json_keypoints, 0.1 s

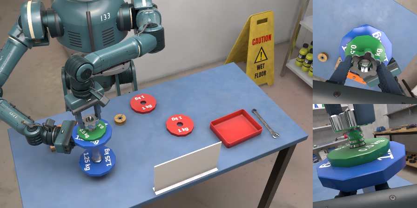R 537 -20 168, 26 96 1, 96 -26 1, 27. L 533 -26 255, -1 1 -100, 48 -88 -1, 52. Base. Camera 1321 56 1056, -71 12 -69, 17 99 0
{"right": {"points": [505.7, -135.5, 167.0, 514.7, -13.6, 167.4, 559.7, -25.8, 167.9]}, "left": {"points": [533.8, -27.1, 374.9, 550.1, -57.7, 254.5, 515.6, 5.0, 255.2]}, "base": [0.0, 0.0, 0.000]}

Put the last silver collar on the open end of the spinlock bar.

{"right": {"points": [504.8, -135.2, 167.3, 522.5, -15.6, 167.5, 549.3, -22.8, 168.0]}, "left": {"points": [534.5, -27.8, 372.9, 534.4, -52.3, 252.6, 533.5, -0.9, 253.1]}, "base": [0.1, 0.0, 0.000]}
